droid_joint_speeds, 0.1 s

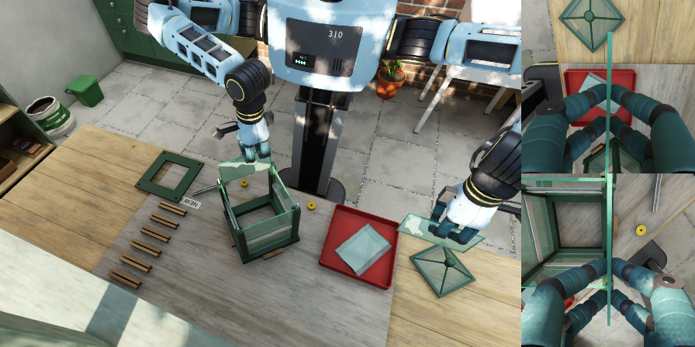R joints 117 30 -108 106 -69 81 26, 428 -80 262, 0 -2 -100, -72 -69 2, 0, tips 18 -5 130, 19 7 130, -19 7 130, -19 -6 130. L joints 126 63 -125 94 -75 86 24, 487 362 260, 0 0 -100, 100 -4 0, 0, tips 18 6 131, 19 -6 131, -19 -6 130, -19 6 130. Torso joints 773. Camera 846 125 810, -54 -25 -80, -35 93 -5

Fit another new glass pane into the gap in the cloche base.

[-0.03, 0.00, -0.02, 0.01, -0.04, -0.04, 0.01, 1.00, 0.000, 0.000, 0.000, 0.000, 0.000, 0.000, 0.000, 0.000, 0.000, 0.000, 0.000, 0.000, 0.00, 0.00, 0.00, 0.00, 0.00, 0.00, 0.00, 1.00, 0.000, 0.000, 0.000, 0.000, 0.000, 0.000, 0.000, 0.000, 0.000, 0.000, 0.000, 0.000, 0.000]
